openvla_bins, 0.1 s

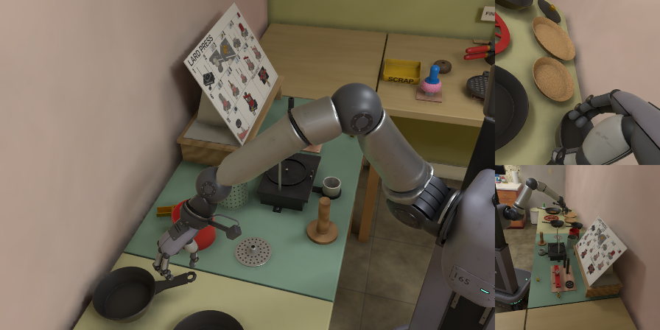R -137 211 957, 3 77 64, -88 33 -35, 39, tips 12 14 105, 20 65 105, 5 65 105, -9 34 55. Base. Camera 943, -5 -76 -65

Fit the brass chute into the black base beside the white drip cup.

125 123 136 127 140 138 122 128 128 128 128 128 128 128 128 128 128 128 128 128 128 128
